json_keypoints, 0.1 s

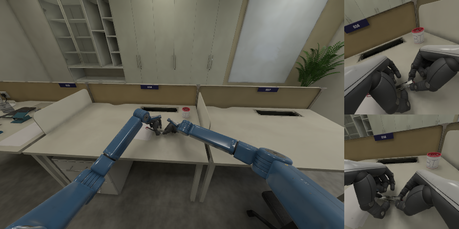R 879 114 19, 10 65 -75, 99 -15 0, 0, tips 23 52 176, 24 76 178, 10 64 93, -15 60 82, -31 58 74. L 885 154 20, -1 -29 -96, -100 0 1, 29, tips 23 -31 157, 23 -101 157, 9 -61 104, -14 -59 91, -31 -56 83. Camera 149 7 656, 84 5 -53, 6 -100 0
{"right": {"points": [867.0, 35.4, 109.7, 869.3, 115.1, 19.5, 889.1, 112.1, 19.5], "thumb": [22.8, 51.7, 176.3], "index": [23.5, 76.3, 177.6], "middle": [9.5, 63.5, 92.5], "ring": [-14.7, 60.3, 81.9], "little": [-30.8, 58.1, 74.4]}, "left": {"points": [886.5, 188.8, 135.0, 860.5, 153.9, 20.5, 909.5, 153.6, 19.9], "thumb": [22.9, -30.8, 157.2], "index": [23.5, -100.7, 156.5], "middle": [8.7, -61.5, 104.4], "ring": [-14.3, -59.0, 90.8], "little": [-30.6, -56.4, 83.0]}}

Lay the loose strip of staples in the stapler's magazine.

{"right": {"points": [866.9, 35.6, 109.3, 869.3, 115.3, 19.1, 889.1, 112.3, 19.2], "thumb": [22.6, 55.6, 175.2], "index": [24.2, 72.5, 176.1], "middle": [9.5, 63.2, 91.8], "ring": [-14.5, 60.2, 81.3], "little": [-30.1, 58.1, 74.5]}, "left": {"points": [886.6, 188.8, 135.0, 860.8, 153.9, 20.5, 909.3, 153.7, 19.9], "thumb": [23.0, -31.8, 154.5], "index": [23.4, -101.2, 156.5], "middle": [8.7, -62.3, 105.0], "ring": [-14.3, -57.2, 94.1], "little": [-30.4, -55.4, 84.2]}}
